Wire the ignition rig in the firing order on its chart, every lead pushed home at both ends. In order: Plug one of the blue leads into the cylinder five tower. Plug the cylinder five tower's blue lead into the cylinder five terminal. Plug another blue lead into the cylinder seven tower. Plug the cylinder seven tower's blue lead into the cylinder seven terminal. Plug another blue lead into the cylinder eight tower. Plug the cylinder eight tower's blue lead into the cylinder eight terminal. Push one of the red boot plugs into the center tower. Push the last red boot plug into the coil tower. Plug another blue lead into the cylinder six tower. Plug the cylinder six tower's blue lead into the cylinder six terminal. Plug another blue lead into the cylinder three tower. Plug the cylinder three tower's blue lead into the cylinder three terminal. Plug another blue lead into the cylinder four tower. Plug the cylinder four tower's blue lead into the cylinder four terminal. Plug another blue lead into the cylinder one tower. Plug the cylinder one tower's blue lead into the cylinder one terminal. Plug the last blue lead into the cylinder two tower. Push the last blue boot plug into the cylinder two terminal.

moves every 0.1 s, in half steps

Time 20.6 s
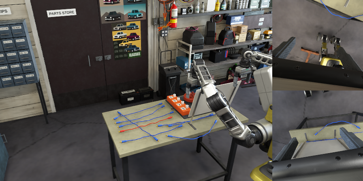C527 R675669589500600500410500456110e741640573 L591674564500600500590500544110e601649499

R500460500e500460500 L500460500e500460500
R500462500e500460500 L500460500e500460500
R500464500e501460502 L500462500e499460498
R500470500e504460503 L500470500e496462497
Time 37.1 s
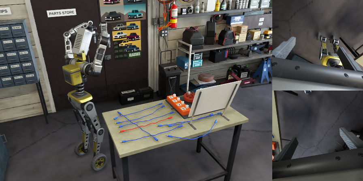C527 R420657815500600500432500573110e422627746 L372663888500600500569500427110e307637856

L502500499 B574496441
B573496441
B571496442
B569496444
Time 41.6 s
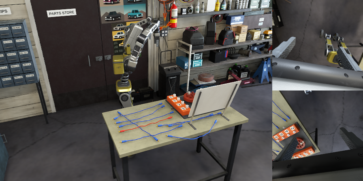C527 R551657810500600500492500600110e513626754 L539663910500600500508500400110e477642922

L502500499 B564498462
B561498463
B555498467
B547498472
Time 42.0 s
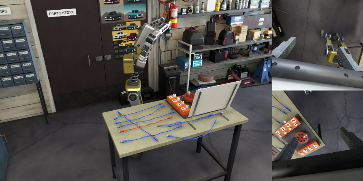C527 R577658801500600500503500600110e533626749 L577663902500600500497500400110e515641921

B537499478
B526500484
L494500501 B514500491
B507500493
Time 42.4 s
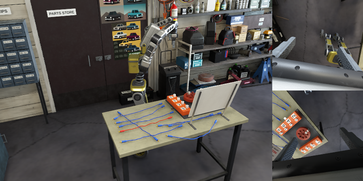C527 R589658796500600500508500600110e542626747 L593663897500600500492500400110e533642919

L494498501 B512500484
B525499468
L510502497 B539498451
L513504495 B549498440
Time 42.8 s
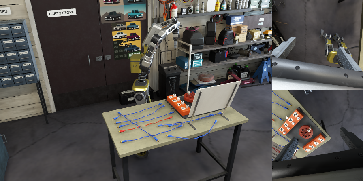C527 R595657788501600500517500599110e545626743 L608663888501600500484500401110e551642915

B553497434
R499500498 B553497434
B549497439
B541498448
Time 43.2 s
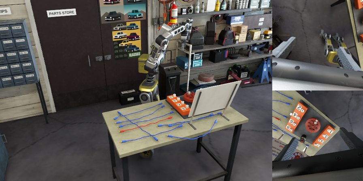C527 R612658766500600500536500593110e553626732 L644663862500600500465500406110e593641900

B529499462
B515499480
hold
R495498507 L494498506
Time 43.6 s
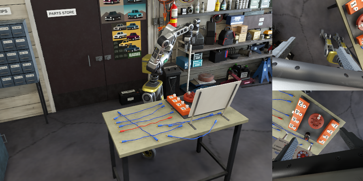C527 R616658757500600500542500591110e555627727 L656663850500600500458500409110e607641892

hold
R503500501
hold
hold
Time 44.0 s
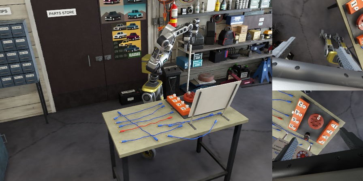C527 R616657758500600500542500591110e555626728 L655663851500600500458500409110e606642892

hold
hold
hold
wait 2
R501502502503502501500
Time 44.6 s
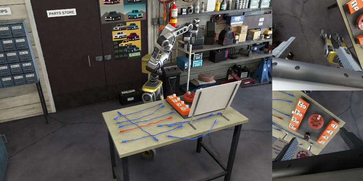C527 R616657758500600500542500591110e555627728 L655663851500600500458500409110e607642892

R502506508505504502500
R504508511511508503500
R505510518514510504500
R507514521519514506500
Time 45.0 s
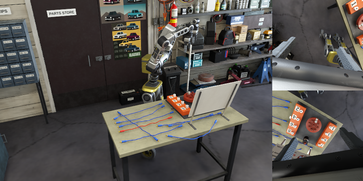C527 R617659761498600507547494588110e556627727 L655663851500600500458500409110e607642892

R507516526523518508500e518514479
R507516530525522512500e522518474
R508516535529526516500e523520476
R509514541534530520500e522522474
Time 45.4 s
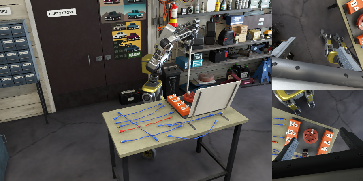C527 R618663768492595530564482575110e560631722 L655663851500600500458500409110e607642892

R508510544536534524500e525526470
R506506545537536530500e526528468
R508500544541540537500e527532467
R510492543542542543500e526536465
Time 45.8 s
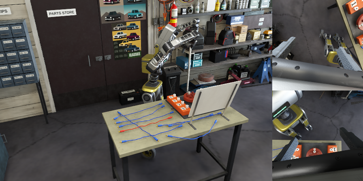C527 R620664778483579559586483547110e566637716 L655663851500600500458500409110e607642892

R511486542542544552500e528542464
R514478538543544561500e527546462
R518472529542544568500e527548462
R524466519544542576500e525552461
